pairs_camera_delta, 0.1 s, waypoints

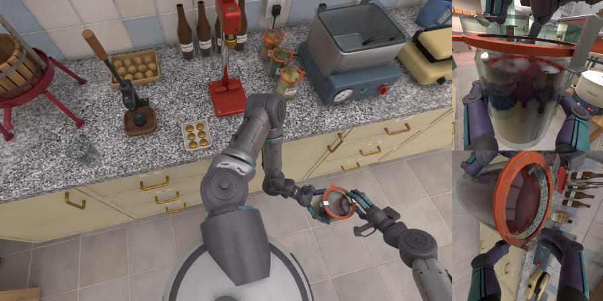R 334 131 613, -27 -39 88, -38 -79 -48, 33, tips 0 -23 96, 8 22 97, -8 21 96. L 293 165 657, 90 42 -11, -43 81 -40, 76, tips 0 38 97, 8 -49 96, -8 -49 96. Camera 763, 0 -45 -89

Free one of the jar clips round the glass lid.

R: position x=+1 y=-1 z=-1 rotation rx=+0.4 ry=+0.1 rz=+0.2 grip=-21 thumb thumb_x=+0 thumb_y=+11 thumb_z=+0 index index_x=+0 index_y=-5 index_z=+0 middle middle_x=+0 middle_y=-7 middle_z=+0 | L: position x=+0 y=+0 z=-1 rotation rx=-0.1 ry=-0.5 rz=-0.2 grip=-16 thumb thumb_x=+0 thumb_y=-41 thumb_z=-10 index index_x=+0 index_y=+21 index_z=+5 middle middle_x=+0 middle_y=+30 middle_z=+5
